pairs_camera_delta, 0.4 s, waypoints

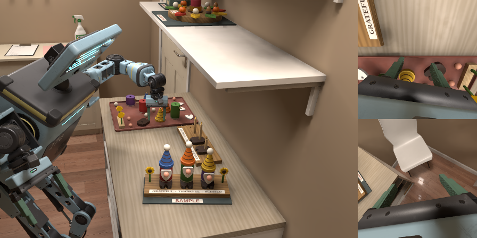R -342 233 909, 46 87 16, -48 40 -78, 110. L -118 -7 1800, -4 88 48, -100 -2 -5, 67. Base. Camera 920, 5 -88 -48

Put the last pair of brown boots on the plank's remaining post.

R: position x=+0 y=+0 z=+0 | L: position x=-57 y=-23 z=+42 rotation rx=-1.4 ry=+26.9 rz=+15.3 | base forward=+0 left=+0 turn_left=+0.0
